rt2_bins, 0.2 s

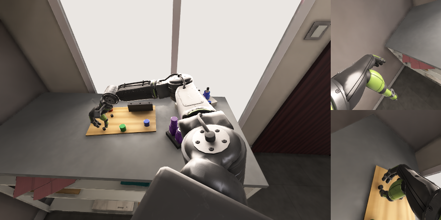R 575 -345 47, 0 0 -100, 96 29 0, 26, tips 15 26 125, 24 67 126, 6 68 125, -10 40 66, -21 39 59. L 580 111 231, 0 0 -100, -100 0 0, 96, tips 15 12 123, 21 -106 124, 4 -106 125, -13 -107 122, -28 -104 102. Base. Head -63 41. Camera 62 -76 570, 35 -67 -66, -89 -46 0

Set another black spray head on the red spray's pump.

0 128 128 119 128 128 128 184 128 128 128 128 128 128 128 128 128 128 128 128 128 128 128 128 128 128 128 128 128 0 128 128 128 128 128 128 128 128 128 128 128 128 128 128 128 128 128 128 128 128
